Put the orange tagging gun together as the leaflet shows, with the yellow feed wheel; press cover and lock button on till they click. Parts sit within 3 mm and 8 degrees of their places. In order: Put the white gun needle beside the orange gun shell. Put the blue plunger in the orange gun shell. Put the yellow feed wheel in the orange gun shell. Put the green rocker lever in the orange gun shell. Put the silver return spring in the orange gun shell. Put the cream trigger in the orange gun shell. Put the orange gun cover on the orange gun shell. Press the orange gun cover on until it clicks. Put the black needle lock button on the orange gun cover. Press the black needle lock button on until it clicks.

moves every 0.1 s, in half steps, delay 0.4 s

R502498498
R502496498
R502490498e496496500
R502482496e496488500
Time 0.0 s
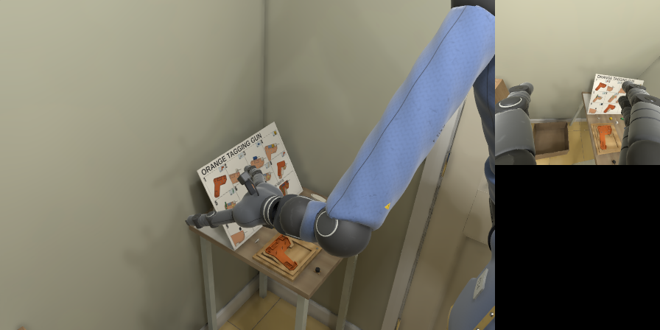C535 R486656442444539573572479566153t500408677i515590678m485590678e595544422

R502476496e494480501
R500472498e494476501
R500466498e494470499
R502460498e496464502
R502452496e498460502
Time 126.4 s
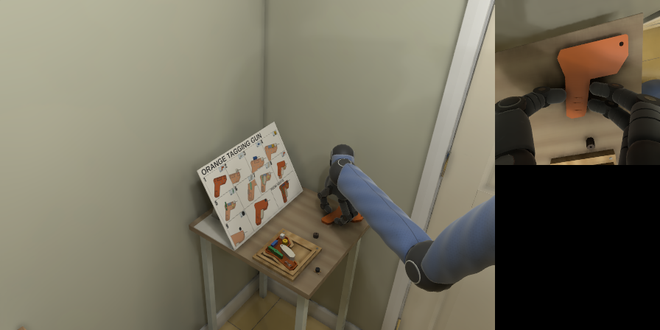C535 R574765551499600500557500418033t500472659i515527661m485527660e607695426

Rt500503498i500497499m500497499
Ri500498500m500498500
R500496498
R500484498
R500472498
R502462498
R502462498
R500474498
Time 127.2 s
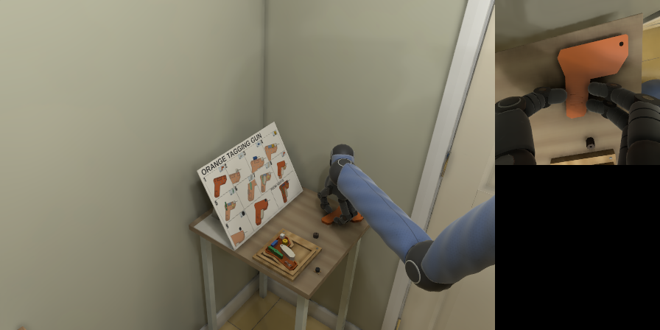C535 R574765551500600500557500418032t500472659i515526660m485525660e607695427

R500490496
hold
hold
R491484487500492498500
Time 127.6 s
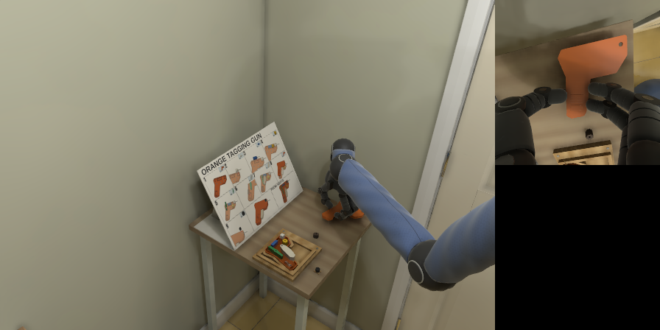C535 R574759551499600500557501418031t500472658i515526660m485526660e609695427

R478472474500480498500
R460476452500462500500
R444486435500448500500
R435492426500440498500
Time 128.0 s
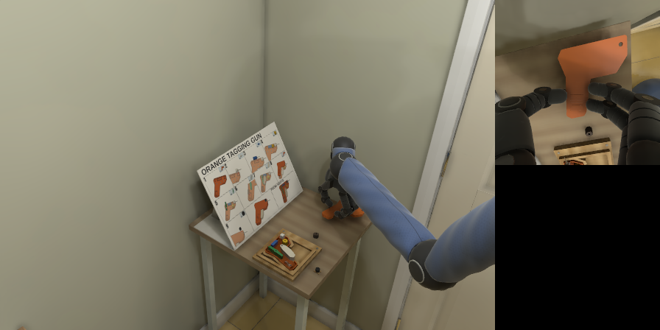C535 R574758551499600500557500418031t500472658i515526660m485526660e609695427

R435494424500438498500
R433496423498438500500
R433498423498438500500
R433498423498436500500
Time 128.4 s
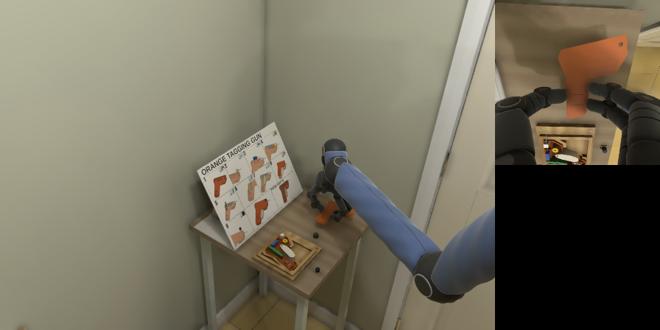C535 R564754540501600501580500440031t500472658i515526660m485526660e611698421

R433500423498438500500
R431500423498438500500
R433500423498438500500e476508458
R436502428498440500500e476506460
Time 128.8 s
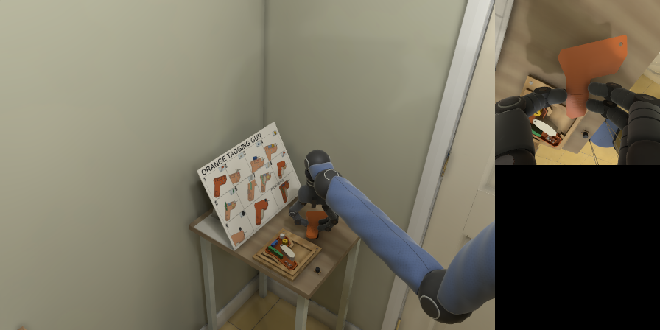C535 R549753523502600502599498484031t500472658i515526660m485526660e611703410

R442504432498446500500t500503500i500497499m500497499e479506468
R455504446498458500500e482504476
R467502463498470500500e483502484
R486500483500484500500e487500493
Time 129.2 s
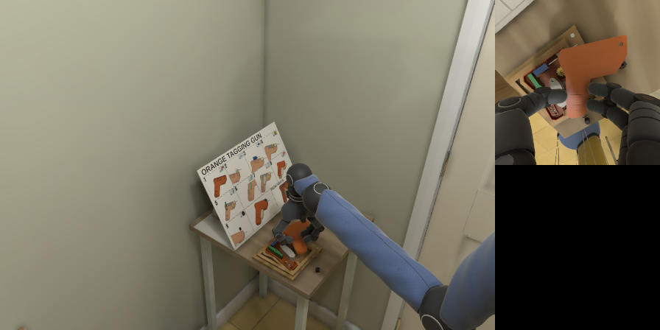C535 R534754506502600502595497532031t500472658i515526660m485526660e609705401

R497498492
hold
hold
R500498500495500506500
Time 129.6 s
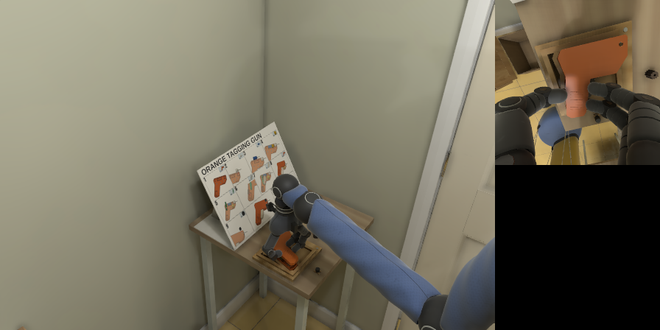C535 R525755496503600503582496558031t500472659i515525660m485525660e607706395

R502498500493500507500
R500500498497500506500
R500502498
R502504498
